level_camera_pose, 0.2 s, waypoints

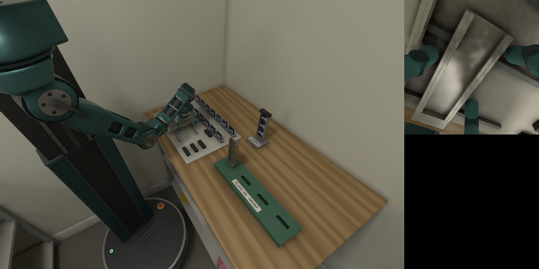R -128 673 796, 0 100 0, 50 0 -87, 81, tips 0 -49 153, 42 24 152, -42 24 152. Base. Camera 1551, -3 69 72, 100 5 0
R468668449500600500550500413081t500500500i500500500m500500500 B500500500

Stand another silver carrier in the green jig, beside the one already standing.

R468668449500600500550500413060t500512500i490494500m510494500
